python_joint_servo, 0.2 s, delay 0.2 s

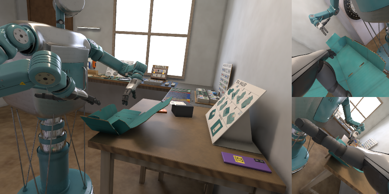R joints 24 57 -8 113 102 -86 -57, 389 -274 923, 1 13 -99, 4 99 13, 96, tips 122 1 32, 27 143 97, 4 155 100. L joints 57 48 -55 113 87 -69 -38, 423 130 891, 3 -3 -100, -1 100 -3, 96, tips 15 36 106, 22 -130 107, 4 -130 108. Torso joints 276. Base. Camera 743 -734 1152, -25 94 -23, 96 28 8
right.servo_j([0.418, 0.998, -0.139, 1.969, 1.775, -1.508, -0.994])
right.gripper.move(0.096)
right.move_thumb(0.122, 0.001, 0.032)
right.move_index(0.027, 0.143, 0.097)
right.move_middle(0.004, 0.155, 0.100)
left.servo_j([0.995, 0.835, -0.961, 1.973, 1.521, -1.201, -0.658])
left.gripper.move(0.096)
left.move_thumb(0.015, 0.036, 0.106)
left.move_index(0.022, -0.130, 0.107)
left.move_middle(0.004, -0.130, 0.108)
torso.move(0.276)
base.move(0.000, 0.000, 0.000)

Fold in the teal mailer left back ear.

right.servo_j([0.665, 0.878, -0.341, 2.080, 1.635, -1.549, -0.708])
right.move_middle(0.004, 0.154, 0.101)
left.servo_j([0.964, 0.983, -0.862, 1.749, 1.803, -1.231, -1.012])
left.move_thumb(0.015, 0.036, 0.107)
left.move_index(0.021, -0.130, 0.107)
